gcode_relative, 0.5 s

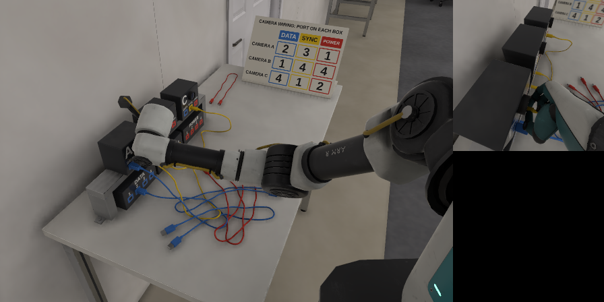R 504 -597 117, 53 3 -85, -43 -85 -30, 0, tips 15 36 106, 18 57 108, 6 45 63, -10 43 56, -22 42 51. Base. Camera 294 130 722, -2 -79 -62, -100 3 1

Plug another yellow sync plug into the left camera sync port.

G91 G1 X-4.2 Y1.2 Z-1.5 A0.0 B0.0 C0.0 S0.0
M100 (thumb) -2.9 -10.5 7.7
M100 (index) -2.5 9.7 8.9
